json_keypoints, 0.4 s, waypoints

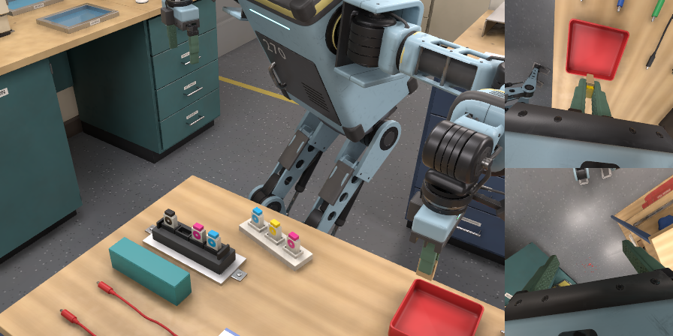R 343 -125 211, 0 0 -100, 0 100 0, 110. L 318 683 128, -1 0 -100, 93 37 -1, 11. Camera 875 1045 724, -44 -70 -57, -85 53 0
{"right": {"points": [343.3, -124.9, 330.5, 343.3, -189.8, 210.5, 343.4, -59.8, 210.6]}, "left": {"points": [319.0, 683.1, 248.2, 332.6, 688.4, 128.1, 303.7, 676.9, 128.3]}}

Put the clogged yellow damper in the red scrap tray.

{"right": {"points": [343.4, -124.8, 330.5, 343.4, -189.8, 210.5, 343.5, -59.8, 210.5]}, "left": {"points": [294.4, 716.3, 209.6, 302.7, 720.0, 89.5, 284.1, 712.6, 89.6]}}
